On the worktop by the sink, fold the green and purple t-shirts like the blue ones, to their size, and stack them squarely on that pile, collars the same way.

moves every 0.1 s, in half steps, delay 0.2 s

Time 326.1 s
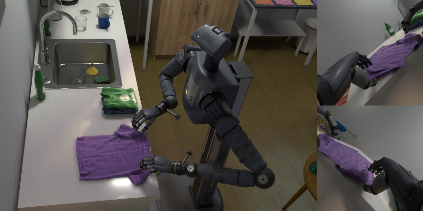C542 R513852591450579465435439454049t515515625i521579626m504579625r488579622l472582610e548842700 L525852528441579516577561480048t515485625i521422626m504421626r487421621l472419610e644809490

R498498501505500491500t500491500i500508500m500509500r500508500l500505499 L499500498497500490500t500509500i500491500m500491500r500492500l501497500
R501500502505500493500t500497500i500503500m500502500r500502500l500501500 L500500500497500490500t500503500i500498500m500498500r500498500l500499500
R501500502505500496500t500494500i500506500m500506500r500506500l500505499 L500498500498500492500t500506500i500494500m501494500r500494500l500495498
R500500500505500496500 Li500497499
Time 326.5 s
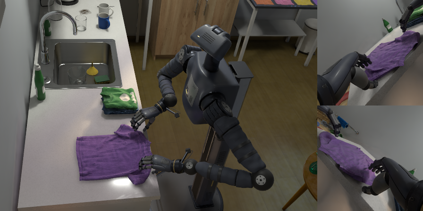C542 R513852591456584469432446451060t515510625i521584626m504584626r487585622l472588609e545842698 L525852528447584514581555479059t515490625i521416626m504416626r487416622l472412609e640803484

Rt500494499 L500500500499500498500
hold
Rt501495499
Lt501502499
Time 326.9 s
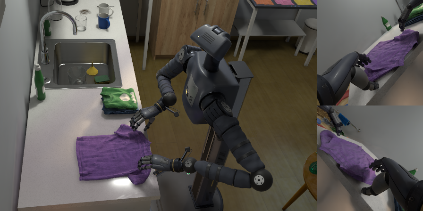C542 R513852591459587471430450450070t515505625i521590626m504590626r487591622l472593608e544843696 L525852527451586513583551479071t515496625i521410626m504410626r487409622l473411609e637800481

Rt501496500 Li500499500r500499500
R500498500501500497500 L498496501498502496500t501503499
R498496501504500494500t501495500i500501500m500501500r500501500l500501500 L497494499498504492500t500503500i500499500m500499500r500499500l499496498
R495492498506500490500 L495490498497506488500t500501500
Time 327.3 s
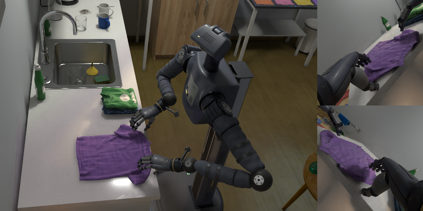C542 R513852591459587472430450450073t515503624i521590626m504591626r487591622l472593608e544843696 L525852528451586513584550479072t515497624i521409625m504409626r487409622l473411609e637800481

R494488496509500487500t499500500i500502500m500502500r500502500l500501500 L495486498495508485500t500501500i500498500m500498499r500498500l499495498
R494484496511500486500 L493484499494510483500
R491484495511500486500t499502500e463498465 L492484502493512481500m500499500
R487484495512500483500t500501500l500501500 L489484501493512481500
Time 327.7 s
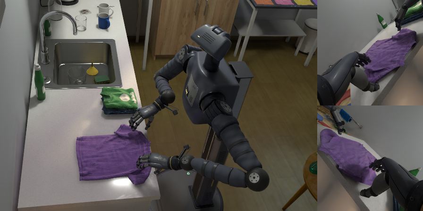C542 R513850591467591476426459447078t515499624i521592626m504592626r487593622l472594608e541843693 L525850527461591512587541473076t515499624i521408625m504408625r487407622l473410609e629791473

R485484496512500483500 L489482501493514481500m500499500
R487486495509500487500 L488484499494516483500
R484488494506500490500 L488488499496518487500
R482488495505498491500 L489490501497518490500
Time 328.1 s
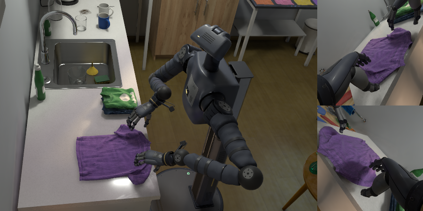C542 R510847590478596484422472444078t515500624i521592626m504593626r487593622l472594608e533843686 L523846527475596510588527462077t515499624i521407625m504407625r487406622l473409609e619783468

R479490494505498491500 L487490502496518493500m500501500
R477490494505496491500t500501500 L487490504497518495500t500499500i500501500r500501500
R472490493505496493500 L485490505497520495500
R468490493504496494500t500503501i500501500m500499500r500499500l500501500 L483490506496520493500m500501500l500497499
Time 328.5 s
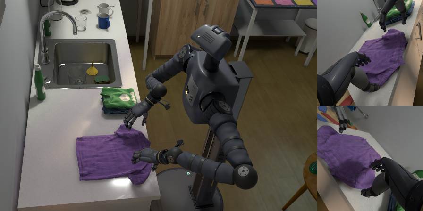C542 R507845590484598487421479443078t515500624i521592626m504593626r487593622l472593608e528841681 L521845527482598510585521451078t515499624i521407625m504406625r487406622l473409609e612779466

R464490491504494494500t500510501i500497500m500497500e488494495 L481492507496520493500e446462493
R460492491504492494500t500501500i500502500m501500500r500498500l500499500e471480494 L479492508497522495500t500498500i500502500m500502500r500502500l500499500e440450496
R457492490505492496500t500506500i500498500m500499500 L478492509497522495500e436444500
R454492491505490496500t500498499m500498499r500498500l500498501 L478494511497522495500t500495500i500502500r500503500l500502501e437448504
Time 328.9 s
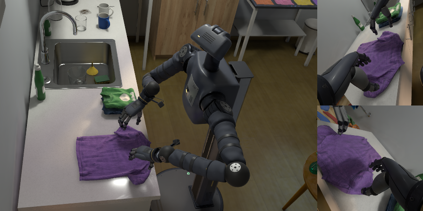C542 R500843588490599490423486438070t515506625i521591626m504591626r487592622l472594608e524839678 L517842529489599510576515437076t515499624i521408625m504408625r487407622l473407608e603774465

R450490489503490496500m500498500 L477494511496522495500t500498500i500502500m500502500e437456508
R447492488503488496500t500499499i500498499m500497500r500497500l500497501 L475492512496524495500t500496500i500502500m500501500r500503500l500502501e438468510
R446492489503488496500i500497499 L474492515498526496500t500490500i500506500m500503500e441478511
R443492488503486496500t500503500i500496500m500496500r500496500l500497501 L473494518498526496500t500497500i500502500m499500500r500503500l500503501e443480510
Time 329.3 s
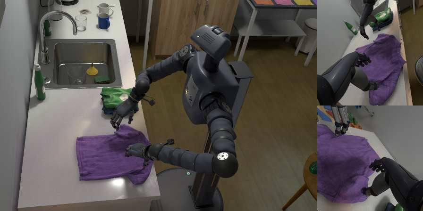C542 R490841585494600493427491432070t515506624i521590626m504589625r487590622l472592608e516834677 L512841531494599509565510425070t515495624i521411625m504410625r487410622l473409608e589763466

R439494485503486496500t500505500i500498500m500499500 L473496518496526497500t500491500i500505500m500504500e439480516
R435494485504484498500t500511500i500495500m500497500r500496500l500496500 L471494518496526497500t499500500r500503500l500502500e440482518
R431496487504484498500t500503500i500499500m500499500 L469494519497528499500m500505500r500503500l500503500e443488519
R429494486502484499500t500507500i500495500m500496500r500495500l500496499 L468496520497528499500t500500501i500503500m500505500r500505500l500503500e442490522
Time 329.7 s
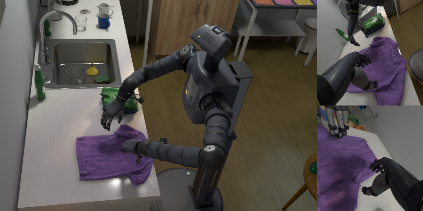C542 R477840582498600495434495425062t515509624i521586625m504586625r487586622l472588610e511828675 L506840534499600507549507413058t515487624i521416625m504413625r487413622l473412609e576758468

R428494484502482499500t500499500r500497500l500498500 L468496520496528500500t500499500i500503500m500505500l500504500
R425494483502482499500t500503500i500495500m500495500r500495500l500495500 L467496523496530500500t500496500i500505500m500505500r500505500l500504500
R422496482502480499500t500501500i500495500m500495500r500496500 L465498524497530499500t500496500m500505500r500504500l500503500e439498530
R418498482502480499500t500503500i500495500m500495500r500495500l500495500 L463498525497532499500t500496500i500505500m500505500r500505500l500503500e436488538
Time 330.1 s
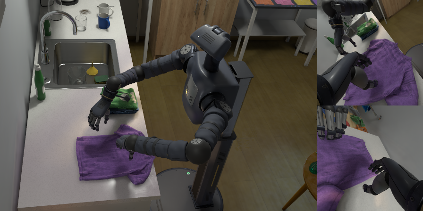C542 R462839579499600497445498417052t515515624i521581625m504583625r488581622l472583609e504822670 L499839539501600504529504404053t515487624i521419625m504419625r487418622l473417610e563756473

R415498481503480501500t500504500i500495500m500495500r500495500l500496500 L463498525496532502500t500496500i500504500m500505500r500505500l500503500e435482545
R419498484501480502500i500495500m500495500r500494500l500495500 L465498524496530502500t500496500i500505500m500505500r500505500l500503500e440478549
R429498486501482502500t500503500i500495500m500495500 L468498522496526502500t500496500i500504500m500504500r500504500l500503500e448480548
R441500489501486502500t500503500i500496500m500495500r500496500l500496500 L476498519499522503500t500496500i500504500m500504500r500504500l500503500e459484540
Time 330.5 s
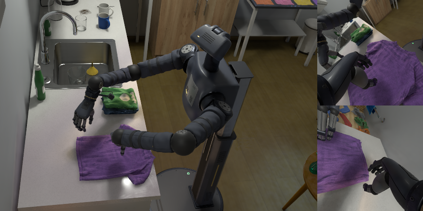C542 R446838576501600499456500410044t515518624i521576625m504577625r488576622l472578609e498814660 L492838543501600502509502400043t515483624i521425625m504424625r487424622l473420610e550754481

R455498491501490502500t500503500m500496500 L482500513499516503500t500496500l500503500e470490530
R472500493501494502500t500501500m500499500 L488500508498510501500t500496499i500502500m500501500l500505500e481494520
Rt500508499i500495499m500498499 Lt500498500m500501500l500502500
Rt500502500i500499500m500499500 Lt500494499i500503500m500502500l500502500
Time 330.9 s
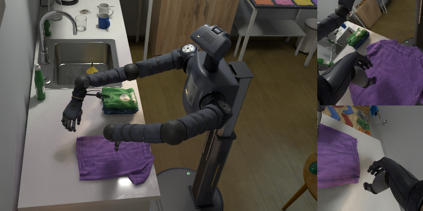C542 R432838573500600500468500405034t515522624i521570625m504570625r488570622l472572609e495805650 L486838547500600500491500400033t515477624i521430625m504430625r487429622l473424610e540751490

R501498502500500500500t500506499i500497499m500498499 Lt500501500i500499500m500499500
Rt500498501i500502501m500500501 Li500499500m499500500
hold
B500500504
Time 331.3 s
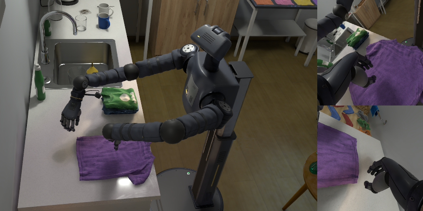C542 R431838573500600500468500405027t515527624i521567625m504569625r488570622l472572609e494804648 L486838548500600500490500400029t515475624i521431625m504430625r487429622l473427610e539750491

Rt500499500 B500500516
Lm501500500 B500500533
R504500494 L503498496 B500500550
L504500494 B500500561
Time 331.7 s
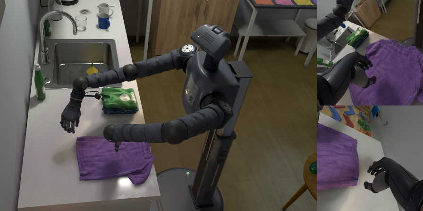C542 R432838568500600500471500404031t515524625i521570626m504570626r488570622l472572609e494804646 L488838545501600500493500400031t515477624i521430625m503430625r487429622l473427610e541750490

R504500494 L504500494 B500500567
B500500567
B500500563
B500500553
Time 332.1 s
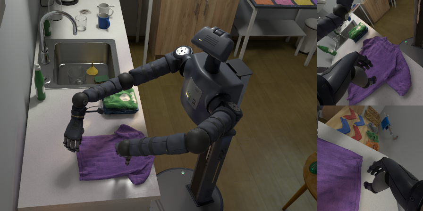C542 R443838537500600500489500401031t515524624i521570626m504570626r488570622l472572609e488804628 L501838524500600500512500401031t515477624i521430625m504430625r487429622l473427610e562750482

B500500540
B500500524
R497500504 L497500504
R496500506 L495500504
